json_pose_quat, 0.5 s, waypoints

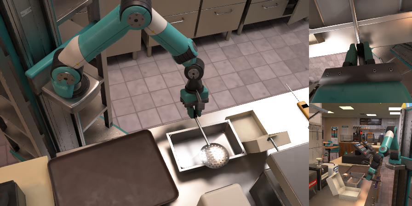R 667 106 972, 29 -22 -93, -60 -80 0, 20. Camera 911 -600 1980, -31 52 -80, 82 57 5
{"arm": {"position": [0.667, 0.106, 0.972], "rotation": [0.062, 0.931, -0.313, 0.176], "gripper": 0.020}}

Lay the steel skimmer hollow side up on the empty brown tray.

{"arm": {"position": [0.666, 0.105, 0.971], "gripper": 0.000}}
